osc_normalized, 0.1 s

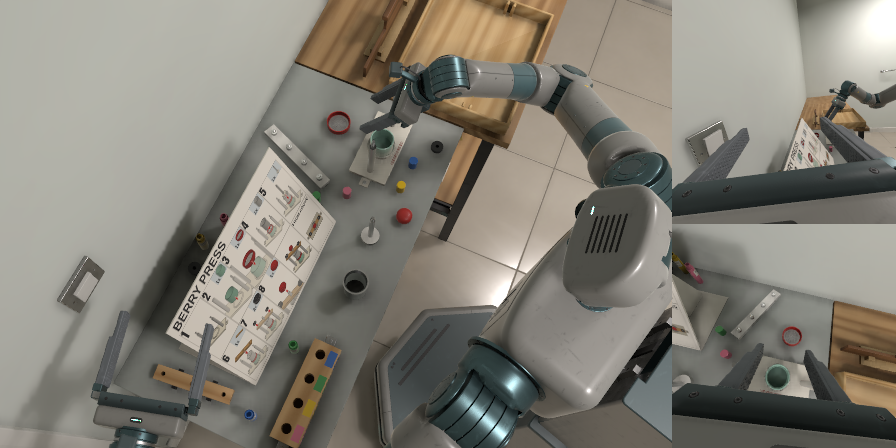R 614 -197 148, 52 22 -83, 38 -92 -1, 73. L 522 450 406, 54 -84 -7, -84 -54 -2, 128. Base. Camera 176 431 1434, 23 -27 -93, -75 -66 0

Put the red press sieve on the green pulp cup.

[0.107, 0.009, -0.083, -0.015, 0.018, -0.010, -0.14, 0.000, 0.000, 0.000, 0.000, 0.000, 0.000, -1.00, 0.000, 0.000, 0.000]
